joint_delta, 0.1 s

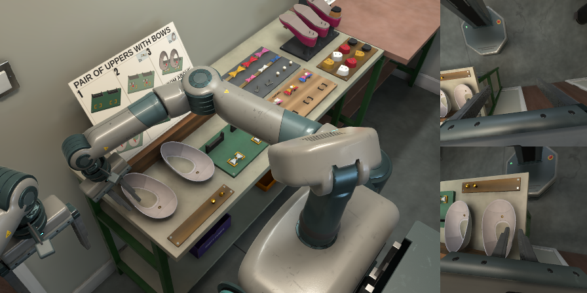R joints 93 0 -102 74 -77 97 -100, 578 30 59, -20 -27 -94, 9 95 -29, 24. L joints 115 61 -87 126 -65 103 -112, 438 309 279, 0 0 -100, 0 100 0, 128. Torso joints 637. Base. Camera -54 382 1072, 43 -50 -75, -76 -65 0

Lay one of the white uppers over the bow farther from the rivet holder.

R486503491503491492501500 B500500500
